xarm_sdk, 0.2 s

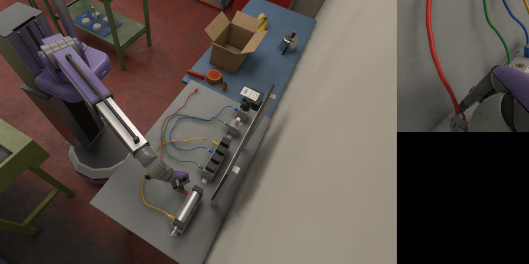R 829 -274 54, 58 -39 -71, 8 90 -42, 0, tips 18 41 120, 18 60 122, 6 34 82, -8 30 74, -16 31 65. Base. Camera 927 -568 1126, -13 50 -86, 91 40 10
arm.set_servo_cartesian([828.7, -274.3, 54.2, -149.3, 33.9, -166.8])
arm.set_gripper_position(0)
arm.move_thumb(17.7, 40.9, 120.2)
arm.move_index(18.4, 60.5, 122.1)
arm.move_middle(6.3, 34.0, 82.1)
arm.move_ring(-8.2, 30.3, 73.9)
arm.move_little(-16.5, 30.9, 64.7)
base.move(0.0, 0.0, 0.0)

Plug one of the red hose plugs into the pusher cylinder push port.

arm.set_servo_cartesian([836.1, -276.9, 55.1, -150.6, 30.9, -161.5])
arm.set_gripper_position(3)
arm.move_thumb(17.7, 59.9, 111.2)
arm.move_index(19.4, 40.5, 115.1)
arm.move_middle(6.3, 33.0, 78.1)
arm.move_ring(-8.2, 29.3, 69.9)
arm.move_little(-15.5, 29.9, 60.8)
base.move(-0.1, 0.0, 0.0)
